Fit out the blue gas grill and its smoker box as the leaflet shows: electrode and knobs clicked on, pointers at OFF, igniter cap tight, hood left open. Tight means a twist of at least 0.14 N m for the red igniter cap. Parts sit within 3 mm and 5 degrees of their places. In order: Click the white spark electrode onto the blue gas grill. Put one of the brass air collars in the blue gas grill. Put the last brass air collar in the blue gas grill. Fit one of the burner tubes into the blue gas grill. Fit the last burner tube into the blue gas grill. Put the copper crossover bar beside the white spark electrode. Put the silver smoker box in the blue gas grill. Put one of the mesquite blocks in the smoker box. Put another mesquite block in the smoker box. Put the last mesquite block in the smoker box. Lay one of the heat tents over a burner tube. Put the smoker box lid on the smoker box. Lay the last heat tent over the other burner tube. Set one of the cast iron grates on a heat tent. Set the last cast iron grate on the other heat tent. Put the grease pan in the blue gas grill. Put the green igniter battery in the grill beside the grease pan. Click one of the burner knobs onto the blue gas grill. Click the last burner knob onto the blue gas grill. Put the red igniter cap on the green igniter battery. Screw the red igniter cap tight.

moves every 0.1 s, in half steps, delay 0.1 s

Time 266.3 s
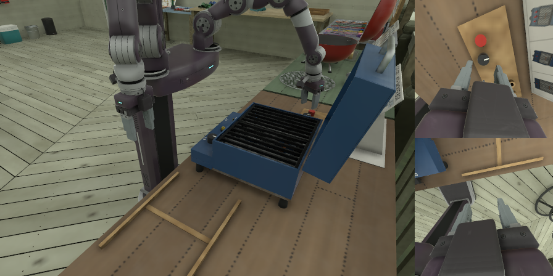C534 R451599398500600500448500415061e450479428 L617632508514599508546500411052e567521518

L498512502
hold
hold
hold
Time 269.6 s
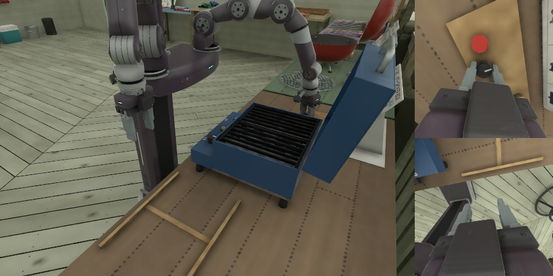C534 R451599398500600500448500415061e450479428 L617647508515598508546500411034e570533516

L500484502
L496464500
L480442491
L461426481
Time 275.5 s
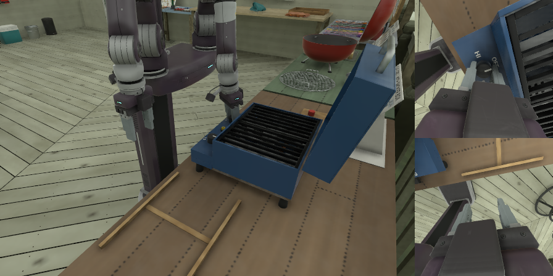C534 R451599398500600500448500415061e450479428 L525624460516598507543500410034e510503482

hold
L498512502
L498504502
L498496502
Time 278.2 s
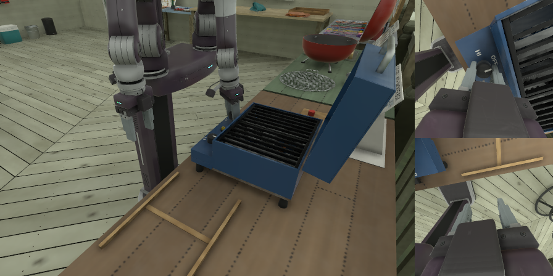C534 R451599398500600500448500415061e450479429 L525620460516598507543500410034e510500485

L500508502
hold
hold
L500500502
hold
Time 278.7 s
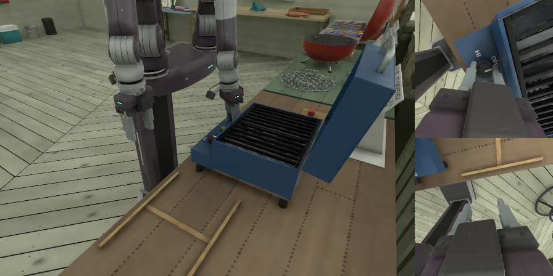C534 R451599398500600500448500415061e450479429 L525622460516598507543500410034e510502484

hold
hold
L500506502
L500512502
L500516502
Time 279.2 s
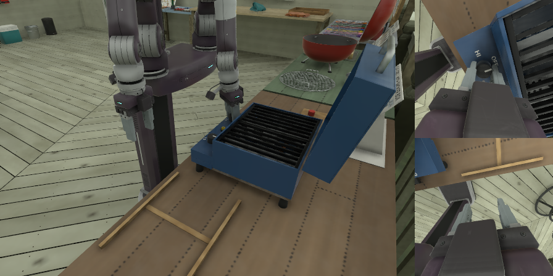C534 R451599398500600500448500415061e450479429 L525623460516598508543500410034e510502483

L500516502
L498518504500500500500
L498524502
hold
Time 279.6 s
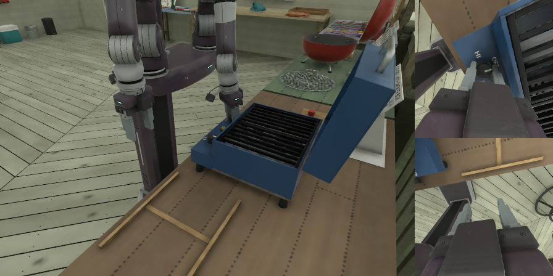C534 R451599398500600500448500415061e450479428 L525624460517598507543500410034e510504482

hold
L500510502
L500502502
L500494502
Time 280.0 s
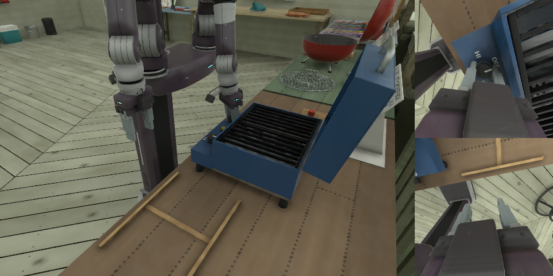C534 R451599398500600500448500415061e450479428 L525625460517598508543500410034e510504482

L500488502
hold
hold
hold
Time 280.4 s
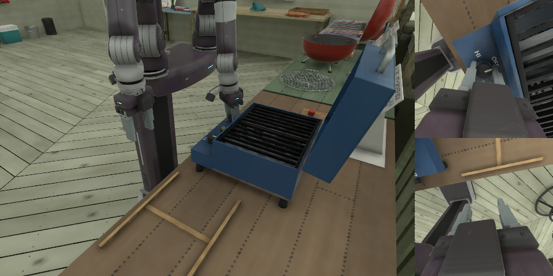C534 R451599398500600500448500415061e450479429 L525623460516598508543500410034e510503483

L500498502
hold
hold
L500490504
L500482504
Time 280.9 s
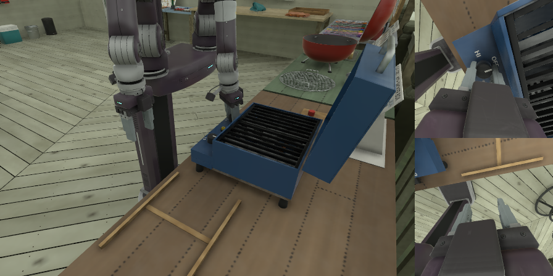C534 R451599398500600500448500415061e450479429 L525623460516598508543500410034e510503483

L500478502
L500482502
L500488502
L500496502
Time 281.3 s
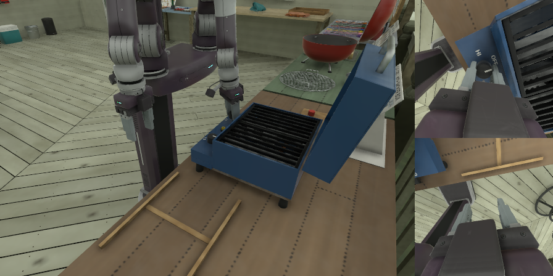C534 R451599398500600500448500415061e450479429 L525619460516598508543500410034e509500485

hold
hold
hold
L500504502
L500508502500498500500
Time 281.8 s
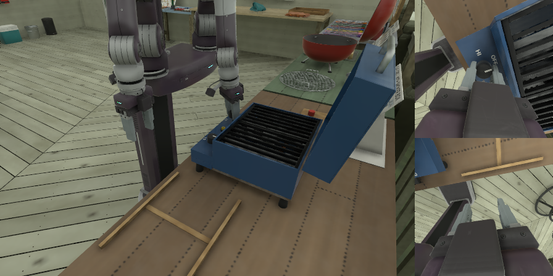C534 R451599398500600500448500415061e450479429 L525619460516598508543500410034e509500485

L500512502
L500512500
Re500500502 L500512500e502508486
L500512502
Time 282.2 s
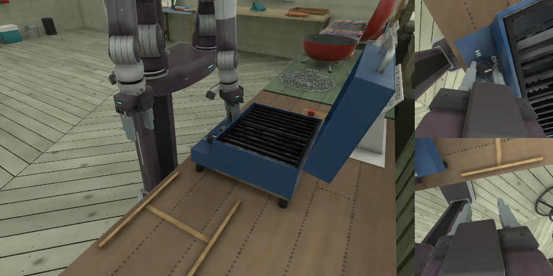C534 R451599398500600500448500415061e450479429 L525622460516598508544501410034e510502484

L500512502
L500510502
L500506502
hold
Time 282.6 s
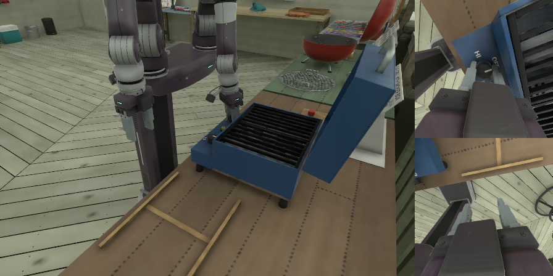C534 R451599398500600500448500415061e450479429 L525624460516598508544500410034e510504482

hold
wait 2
L500502502500500500512
hold
hold
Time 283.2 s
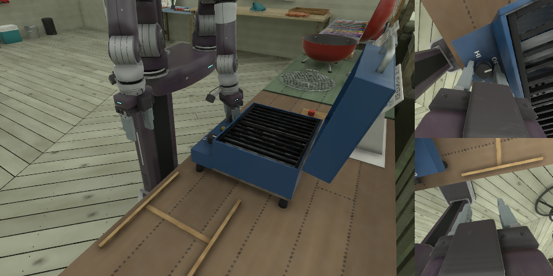C534 R451599398500600500448500415061e450480429 L525625460516598508544500410046e510504481

hold
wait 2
L500482502496500506500
L500468502494500514500
L500466502491500522500
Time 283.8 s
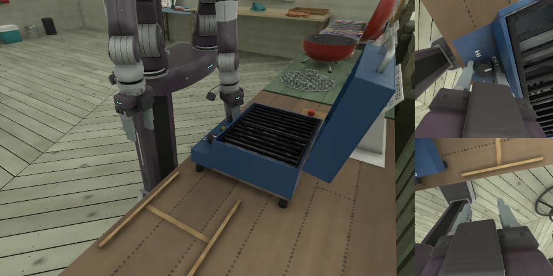C534 R451599398500600500448500415061e450479429 L525622460513599506544500410046e511502482

L500474502489500524500
L500484502491500516500
hold
hold
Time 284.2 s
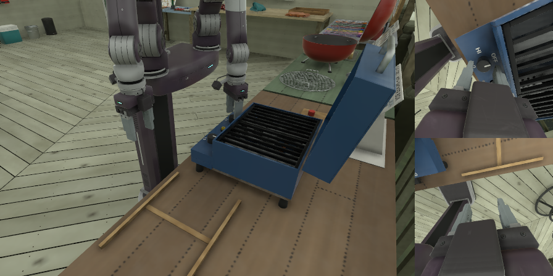C534 R451599398500600500448500415061e450479429 L525618460500600500543500410046e516497487

hold
L500498502500500500460
L502498502500500500460
L502500502500500500460
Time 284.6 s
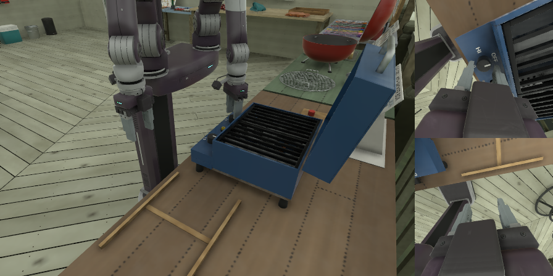C534 R451599398500600500448500415061e450479429 L525618460500600500543500410028e516497487

L500500502500500500487
hold
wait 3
L500506502
L500514502
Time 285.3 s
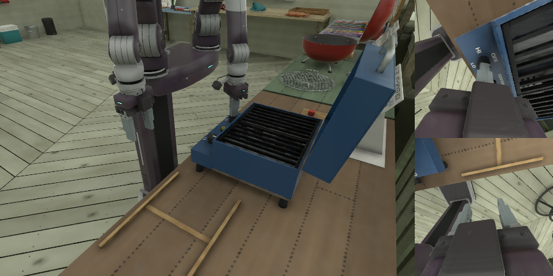C534 R451599398500600500448500415061e450479429 L525618460500600500543500410000e516497487

L500518502
L500518504
L500526504
L500530502
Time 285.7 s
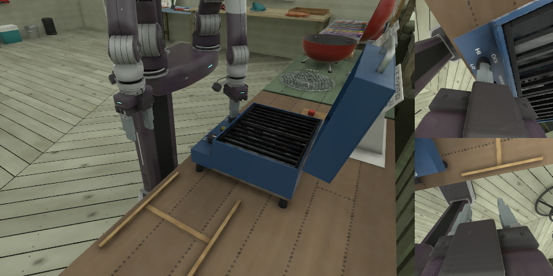C534 R451599398500600500448500415061e450479429 L525619460500600500543500410000e516498486

hold
L500532502
hold
hold
L500520504
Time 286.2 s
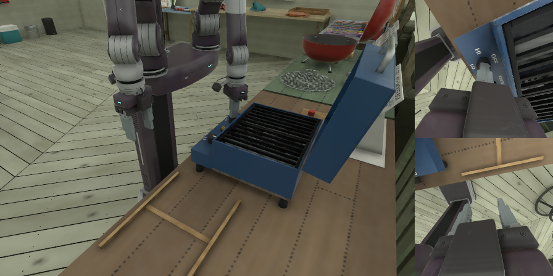C534 R450599398500600500448500415061e450480428 L525619460500600500543500410000e516498486

L500508504
L500498502
L500490502
L500488502
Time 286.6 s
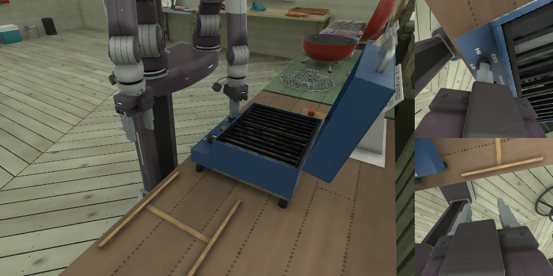C534 R451599398500600500448500415061e450480429 L525619460500600500543500410000e516498486

hold
hold
hold
L500500502500500500540
